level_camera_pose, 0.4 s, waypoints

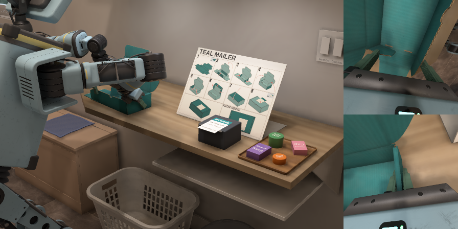R -143 715 1835, 43 77 47, 73 1 -68, 13. L -313 670 1961, 11 99 10, -71 15 -69, 110. Base. Camera 738, -1 38 92, 100 2 0
R464679709543577547573501432013 L422668740511599510429515431110 B500500500

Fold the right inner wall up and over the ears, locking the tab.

R464685708545574549573500432010 L423670741
